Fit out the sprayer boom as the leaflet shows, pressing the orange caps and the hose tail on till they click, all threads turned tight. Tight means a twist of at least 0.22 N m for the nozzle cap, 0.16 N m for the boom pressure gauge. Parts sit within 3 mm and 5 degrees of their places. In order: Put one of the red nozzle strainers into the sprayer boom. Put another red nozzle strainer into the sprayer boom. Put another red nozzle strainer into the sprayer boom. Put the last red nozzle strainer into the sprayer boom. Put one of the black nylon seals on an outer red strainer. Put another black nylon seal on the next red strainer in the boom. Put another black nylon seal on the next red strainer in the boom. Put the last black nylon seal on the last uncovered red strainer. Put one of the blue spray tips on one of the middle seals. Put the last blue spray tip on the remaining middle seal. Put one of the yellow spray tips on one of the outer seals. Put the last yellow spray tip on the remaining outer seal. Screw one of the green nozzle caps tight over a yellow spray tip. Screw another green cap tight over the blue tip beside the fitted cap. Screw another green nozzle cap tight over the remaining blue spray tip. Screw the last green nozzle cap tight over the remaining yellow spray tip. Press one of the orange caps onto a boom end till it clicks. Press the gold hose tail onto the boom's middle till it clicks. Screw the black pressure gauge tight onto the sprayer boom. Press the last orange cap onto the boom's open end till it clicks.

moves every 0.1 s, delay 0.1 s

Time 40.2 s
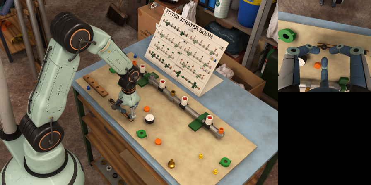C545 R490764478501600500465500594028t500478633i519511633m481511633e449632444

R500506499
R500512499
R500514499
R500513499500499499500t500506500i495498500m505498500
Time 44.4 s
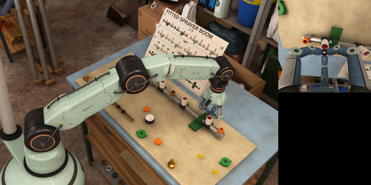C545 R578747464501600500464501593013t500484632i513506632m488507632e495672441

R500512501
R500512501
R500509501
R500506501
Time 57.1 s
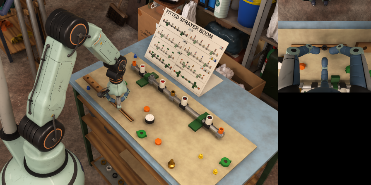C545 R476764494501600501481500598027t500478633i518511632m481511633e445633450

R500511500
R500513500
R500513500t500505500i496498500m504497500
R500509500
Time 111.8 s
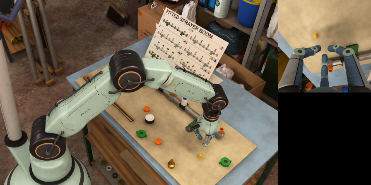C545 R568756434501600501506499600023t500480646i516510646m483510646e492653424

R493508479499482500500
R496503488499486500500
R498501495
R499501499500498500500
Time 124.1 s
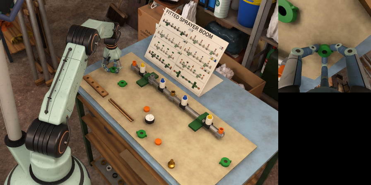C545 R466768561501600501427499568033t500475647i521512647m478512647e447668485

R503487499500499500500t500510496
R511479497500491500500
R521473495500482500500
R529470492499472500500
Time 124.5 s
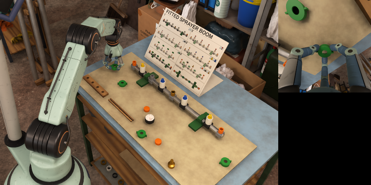C545 R469761560501600502421499561033t500476646i521512646m479512646e448665483

R533471490499465500500i489493495m513492494
R535473490500462500500t500511496i487492494m515491493
R537476489500462500500t500513495i485491493m516490492
R539479489500462500500m517490492
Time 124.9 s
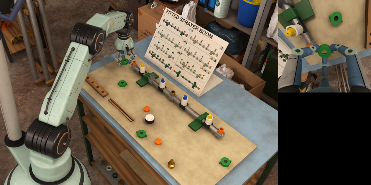C545 R482750557500600501402500520033t500476646i521512646m479512646e453662478

R539482489500461500500
R537489489500461499500
R532496490500462499500
R522501493500468500500
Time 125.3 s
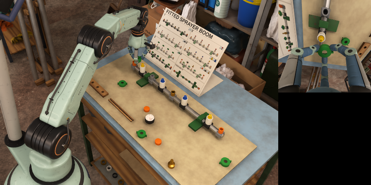C545 R499743552500600501407501463032t500476646i521512646m479512646e460662475

R512504497500476500500
R504503499500488499500
Rt500511496i488492494m515492493
Rt500509497i490493496m512493495
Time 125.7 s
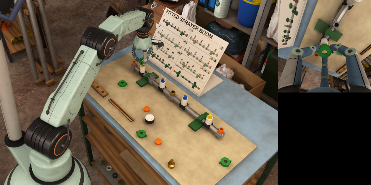C545 R505743550501600501426501433032t500476646i521512646m479512646e463664475

R500500500500500500500
hold
R500501500
R500505500
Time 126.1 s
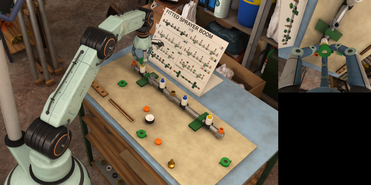C545 R505743550501600501426501433033t500476647i521512646m479512646e463664475

R500509501
R501511501
R501511500
R500512500
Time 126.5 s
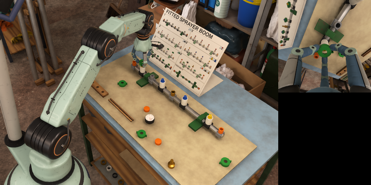C545 R505747550501600501426501433033t500476647i521512646m479512646e464665476

R499511500
R500508500
R500505500
hold
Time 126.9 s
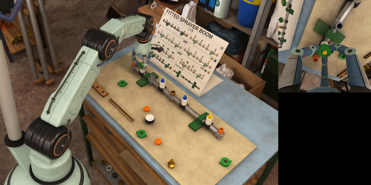C545 R505751550501600501426501433033t500476647i521511646m479512647e464667476

R500501500t500511496i488493495m514492494
Rt500513495i486492493m515491493
Rt500514494i485491492m517490492
R500501500500502500500
R500501500500511500500
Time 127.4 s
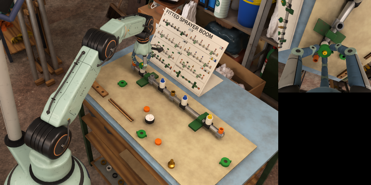C545 R505751550501600501426501433032t500476646i521511646m479512646e464667476

R500501500500524500500
R500501499500538500500
R500501499500548500500
R500501500499553501500
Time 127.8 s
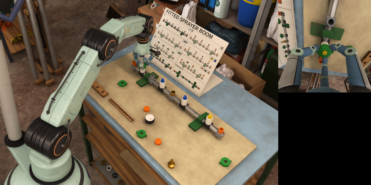C545 R505751550501600501405501470032t500476646i521511646m479512646e464666476

R500501500499554501500
R500501500500554500500
R499501500500554500500
R499501500500553500500
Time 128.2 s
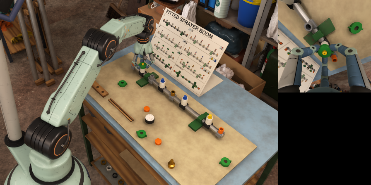C545 R505752550501600501413500549032t500476646i521511646m479512646e464667476

R500501500500553500500i484492493m516489492
R500501500500554500500
R500501500500554501500
R500501500500554501500
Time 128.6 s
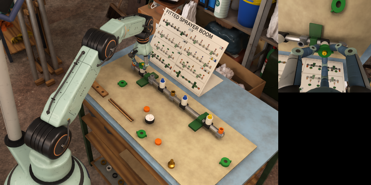C545 R505752550501600501475499597032t500476646i521512646m479512646e464667476

R500501500500553500500
R499501500500554500500
R500501500500554500500
R500501500500554501500
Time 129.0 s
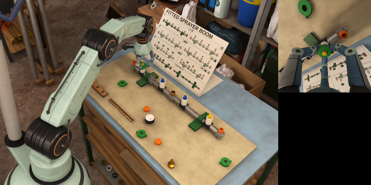C545 R505752550501600501553499585032t500477646i521512646m479512646e464667476

R500501500500554501500
R500501500500553500500
R500501500500554500500
R500501500500554500500
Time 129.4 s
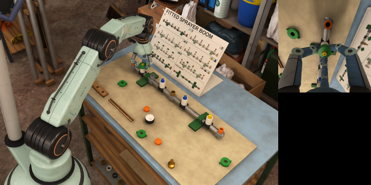C545 R505752550501600501598499521032t500476646i521512646m479512646e464667477

R500501500500554500500
R500501500500554500500
R500501500500554500500
R500501500500554500500
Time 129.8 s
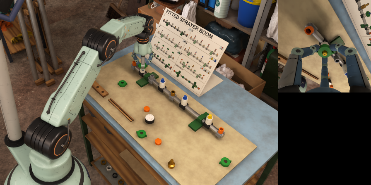C545 R505752550501600501582500443032t500476646i521512646m479512646e464667477

R500501500500553500500
R500501500500553500500
R500501500500552500500
R500501500500543500500
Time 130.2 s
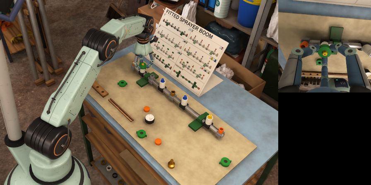C545 R505752550500600501516501401032t500476646i521512646m479512646e464667477

R500501500500532500500t500510496i488494495m513492494
R500500500500516500500t500503499i496498499m504497499
Rt500499500i501500500m499500500
R500500500500498500500t500497500i503502500m497502500
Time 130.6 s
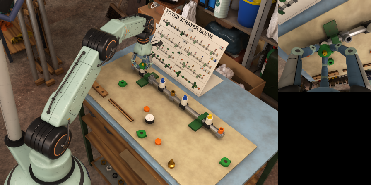C545 R505752550500600501478501402034t500475646i522512646m479512647e464667477

R500500500500495500500t500496500i504503500m496502500
R500500500500491500500t500490500i509506500m490506500
R500500500500485500500i507505500m492504500
R500500499500470500500m495503500
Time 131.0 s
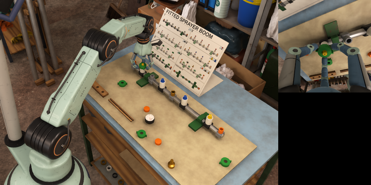C545 R505752550500600501488501401049t500468647i528516646m472516647e464667477

R500500499500455500500t500499500
R501500500500448500500
R501500500501447500500
R500500500501446500500
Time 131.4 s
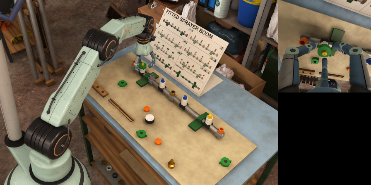C545 R505752550500600500553500415055t500465647i531518646m469518647e464667477

R500500500500446500500
R500500500500447500500
R500500500500446500500
R500500500500446500500
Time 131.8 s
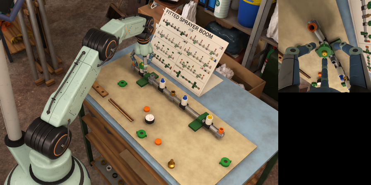C545 R505752550501600501598500479055t500465647i531518646m469518647e464667476

R500500501500447500500
R500500501500446500500
R500500501500446500500
R500500500500447500500
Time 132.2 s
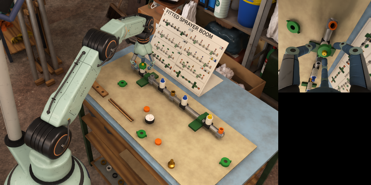C545 R505752550501600500582499557055t500465647i531518646m469518647e464667477

R500500500500449500500
R500500501500457500500
R500500501500467500500t500505500i496498500m505497500
R500500500500482500500
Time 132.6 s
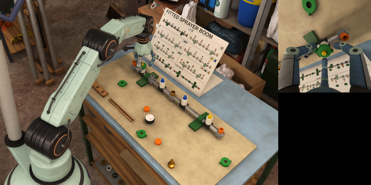C545 R505752551501600500526499597055t500465647i531518646m469518647e464667477

R500500500500494500500t500505500m505497500
Rt500505500i497498501m505497500
R500500500t500505500i497498501m505497500
Rt500505500i496498500m505497500
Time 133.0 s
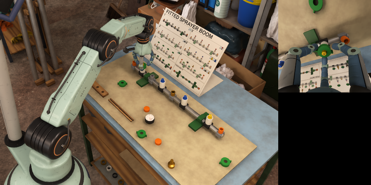C545 R505752551501600500516499599042t500472647i527516647m476514647e464667477

Rt500505500i495497500m505497500
Rt500499500i495497500m505497500
Rt500499500i495497500m501500500
Rt500502499i499499499m503498499
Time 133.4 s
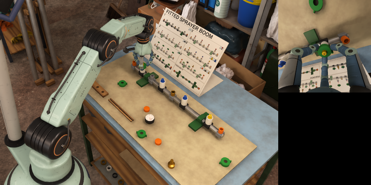C545 R505752551501600501516499599035t500473647i522513647m479512648e464667477

Rt500508498i493496497m509495496
Rt500512496i488493494m514492493
R500500500500502500500
R500500500500512500500i488493495
R500500500500524500500i488494495
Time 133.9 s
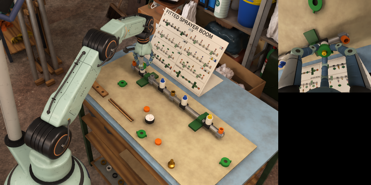C545 R505752551501600500519499598032t500475647i521512646m480512647e464667477

R500500500500537500500
R500500500500547500500
R500500499500552500500t500511496i487494495m513492494
R500500499500554500500
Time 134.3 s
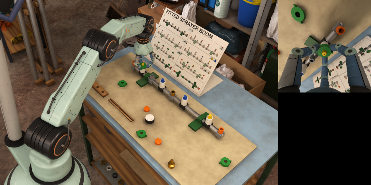C545 R505752550501600500571499571032t500475647i521512646m480512647e464668477

R500500500500553500500t500512495i485493493m515490492
R500500500500553500500t500513494i483492492m517489491
R500500499500553500500t500514494i483491492
R500500499500553500500
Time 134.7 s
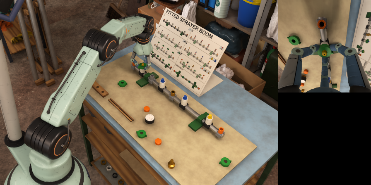C545 R505752550500600500600500498032t500476646i521512646m480512647e464667477

R500500499500553500500
R500500499500553500500
R500500500500553500500
R500500500500553500500
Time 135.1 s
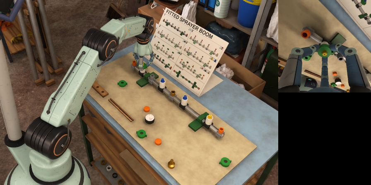C545 R505752550500600501568500427032t500476646i521512646m480512647e464667476

R499500499500552500500
R499500499499551500500
R500500500499542500500
R500500500500531500500i482493492
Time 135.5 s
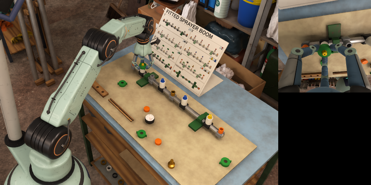C545 R505752550500600501499501400032t500476646i521512646m481512647e464667476

R500500499500517500500t500512496i485494494m515491493
R500500499500506500500t500510496i488495495m512493494
Rt500511496i487495495m514492494
Rt500512495i485494494m515491493
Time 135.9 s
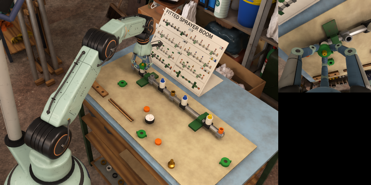C545 R505752550501600501477501403032t500475647i521512646m480512647e464667476

Rt500510496i488495495m512493494
R500500500500499500500t500503499i496498499m504498499
R500500500500498500500t500499500i501500500m499501500
R500500499500497500500t500497500i503502500m497502500
R500500500500495500500t500495500i505502500m496503500
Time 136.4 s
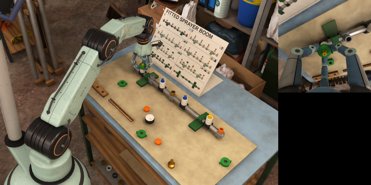C545 R505752550501600501479501402035t500474647i522513647m479512647e464667476

R499500500500491500500t500489500i510505500m490506500
R499500500500485500500t500489500i507504500m492505500
R500500500500469500500t500491499
R501500500500454500500t500499500
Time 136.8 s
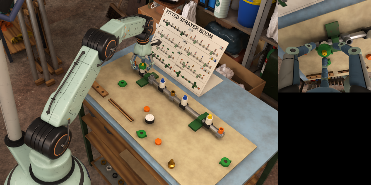C545 R505752550501600501498501400055t500463647i530517647m470517647e464666476

R501500500500447500500t500503500m499500500
R501500500500446500500
R500500500500446500500
R500500500500445500500
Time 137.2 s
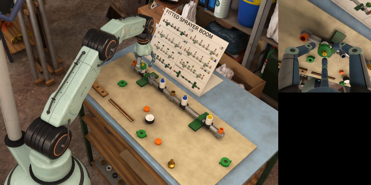C545 R505752550501600501570500428055t500464647i530517647m469518647e464667476

R500500500500446500500
R501500501500446500500
R501500501500445500500
R500500500500446500500
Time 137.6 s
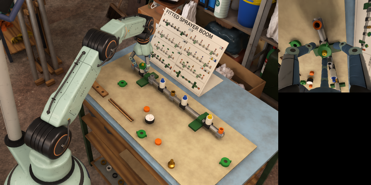C545 R505752550501600500600499502055t500464647i530517647m469518647e464667477

R500500500500446500500
R500500501500446500500
R500500501500445500500
R500500501500446500500
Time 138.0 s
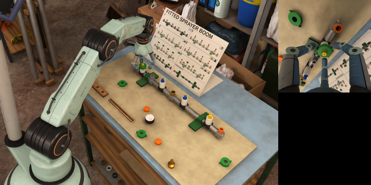C545 R505752550501600500567499574055t500464647i530517647m469518647e464667477

R499500500500446500500
R499500500500445500500
R499500500500445500500
R500500500500446500500
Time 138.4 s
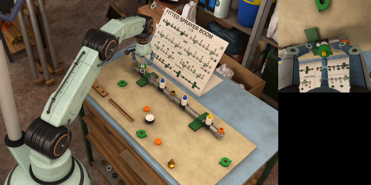C545 R505752551501600501491499600055t500464647i530517647m469518647e464667477

R500500500500446500500
R500500500500446500500
R499500500500445500500
R499500500500445500500
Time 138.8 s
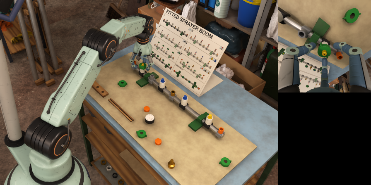C545 R505752551501600501421500561055t500464647i530517647m469518647e464667477

R499500499500446500500
R500500499500448500500
R500500500500456500500
R500500500500467500500t500505500i496498500m505497500
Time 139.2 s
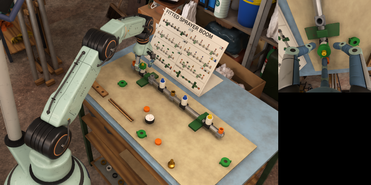C545 R505752550500600501401500487055t500464647i530517647m469518647e464667477

R500500500500482500500
Rt500505500i496498500m505497499
R500500500500499500500t500505500i496498500m505497499
Rt500505500i496498500m505497500
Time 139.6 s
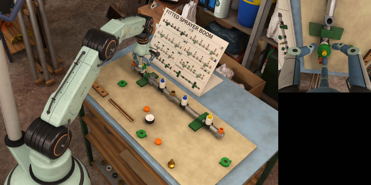C545 R505752550500600500406500465045t500470647i527515646m474515647e464667477

Rt500505500i496498500
Rt500505500i496497500m504498500
Rt500499500i496497500m505497500
Ri496497500m505497500
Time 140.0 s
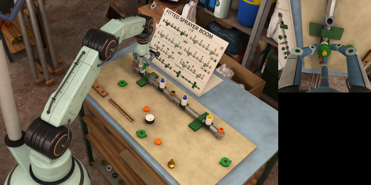C545 R505752550500600500407500465035t500474647i522513647m479512647e464667477

Rt500503499i499499499m502499499
Rt500512496i490495495m509495495
Rt500519493i482490491m518490490
R500500500500502500500t500522490i476486486m524486485
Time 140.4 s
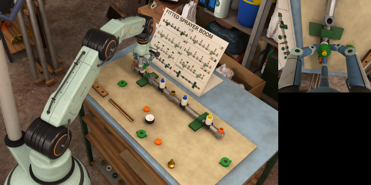C545 R505752550500600500406500465032t500475647i521512646m480511646e464667477

R500499499500511500500i477486487m523486486
R500499500500523500500t500515494i484490492m516490491
R500499500500537500500i483490492m517489491
R500499500500547500500t500514494i484490492m516490491
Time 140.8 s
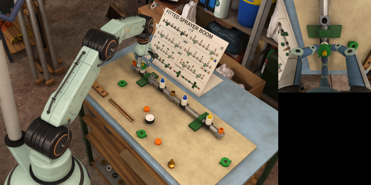C545 R505753551500600500401501489031t500476646i520512646m481512646e464667477

R500499500500551500500
R500499500500552500500t500516493i482489490m518488490
R500499500500552500500t500518492i479488489m521487488
R500499500500552500500t500520491i477486487m523486486
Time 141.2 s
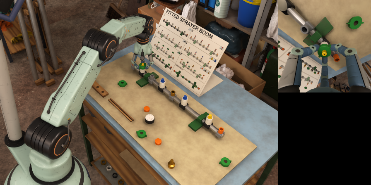C545 R505753551501600500415500553031t500476646i520512646m481511646e464667477

R500499500500552500500
R500499500500552500500
R500499500500552500500
R500499499500552500500
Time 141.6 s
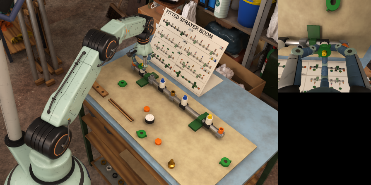C545 R505753551501600500487500599031t500476646i520512646m481511646e464668477

R500499499500551500500
R500499499500551500500
R500499500500552500500
R500499500500552500500
